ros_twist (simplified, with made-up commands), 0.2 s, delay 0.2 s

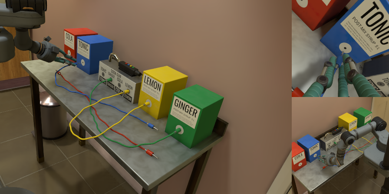R 555 295 68, 88 2 -48, 48 2 88, 19. Camera -81 -893 605, 65 59 -47, 72 -68 15

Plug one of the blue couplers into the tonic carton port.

twist: {linear: {x: 0.000, y: 0.000, z: 0.000}, angular: {x: -0.01, y: -0.02, z: -0.01}}
gripper: {position: 0.010}
